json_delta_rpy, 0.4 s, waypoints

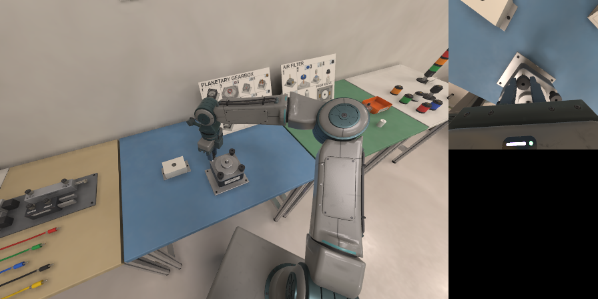R 362 419 136, 1 0 -100, 100 -1 1, 25. Base. Head 26 50. Camera -7 184 690, 58 28 -77, 44 -90 0

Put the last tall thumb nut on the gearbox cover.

{"arm": {"position": {"x": -0.3, "y": 0.8, "z": -17.4}, "rotation": {"roll": 0.1, "pitch": -0.1, "yaw": 0.0}, "grip": 0.00}, "base": {"forward": 0.1, "left": 0.1, "turn_left": 0.0}}
